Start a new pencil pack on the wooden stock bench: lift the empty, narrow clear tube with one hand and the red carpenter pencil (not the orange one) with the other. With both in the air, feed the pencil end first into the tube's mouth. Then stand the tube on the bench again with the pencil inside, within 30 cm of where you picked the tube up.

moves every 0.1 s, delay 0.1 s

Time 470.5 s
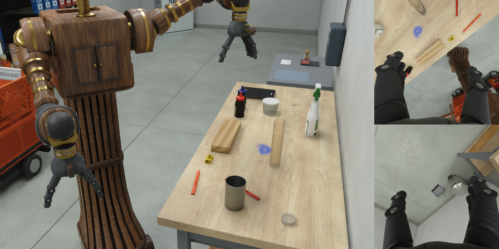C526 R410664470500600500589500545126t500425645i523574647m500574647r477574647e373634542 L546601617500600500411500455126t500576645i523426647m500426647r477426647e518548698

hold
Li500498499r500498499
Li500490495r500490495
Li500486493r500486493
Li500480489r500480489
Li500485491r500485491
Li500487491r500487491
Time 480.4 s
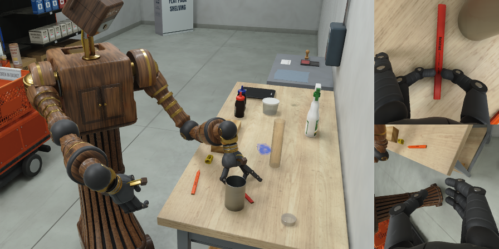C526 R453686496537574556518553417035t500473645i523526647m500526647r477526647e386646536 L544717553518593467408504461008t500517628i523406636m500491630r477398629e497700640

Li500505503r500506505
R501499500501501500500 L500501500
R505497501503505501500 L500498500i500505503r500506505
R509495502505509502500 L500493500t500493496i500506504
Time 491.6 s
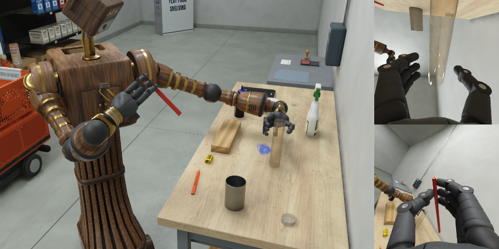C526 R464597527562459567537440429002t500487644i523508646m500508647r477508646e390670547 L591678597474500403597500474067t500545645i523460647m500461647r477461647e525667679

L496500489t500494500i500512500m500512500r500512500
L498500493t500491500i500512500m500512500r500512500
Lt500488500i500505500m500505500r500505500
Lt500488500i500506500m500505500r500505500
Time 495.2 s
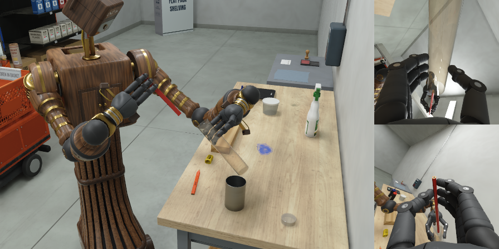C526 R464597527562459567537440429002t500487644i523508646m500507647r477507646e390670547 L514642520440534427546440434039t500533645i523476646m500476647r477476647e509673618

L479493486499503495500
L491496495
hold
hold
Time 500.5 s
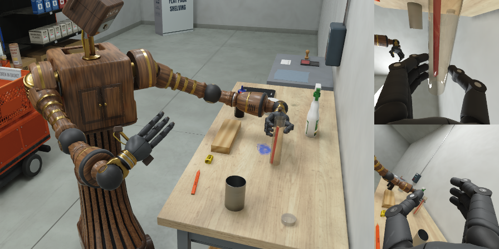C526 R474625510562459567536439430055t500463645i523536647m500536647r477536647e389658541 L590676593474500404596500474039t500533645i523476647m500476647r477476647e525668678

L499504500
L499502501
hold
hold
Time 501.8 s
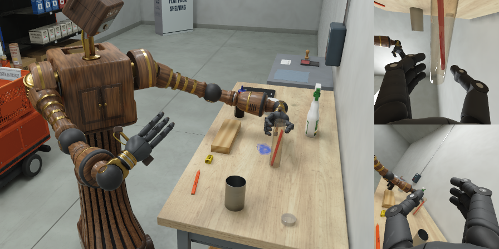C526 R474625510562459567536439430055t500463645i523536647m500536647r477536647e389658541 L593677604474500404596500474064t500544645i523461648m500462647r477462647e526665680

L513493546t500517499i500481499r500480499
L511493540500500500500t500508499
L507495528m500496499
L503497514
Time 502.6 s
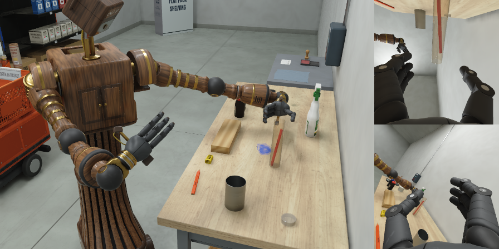C526 R474625510562459567536438430055t500463645i523536647m500536647r477536647e389658541 L598675622474500403597500474100t500560645i523442647m500442646r477442646e529657676

hold
hold
hold
hold
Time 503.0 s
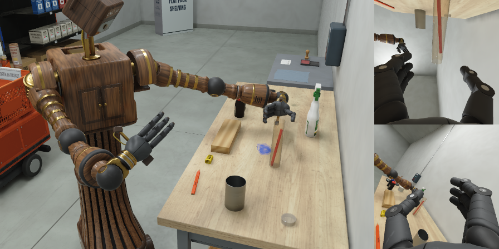C526 R474625510562459567536439430055t500463645i523536647m500536647r477536647e389658541 L598675622474500403597500474100t500560645i523442647m500442646r477442646e529657676

hold
hold
hold
hold
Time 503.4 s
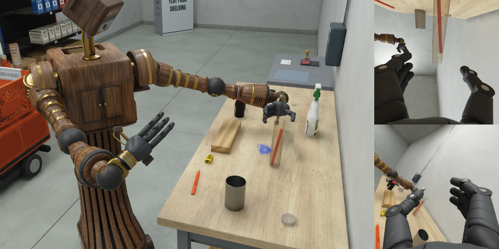C526 R474625510562459567536438430055t500463645i523536647m500536647r477536647e389658541 L598675622474500403597500474100t500560645i523442647m500442646r477442646e529657676

done
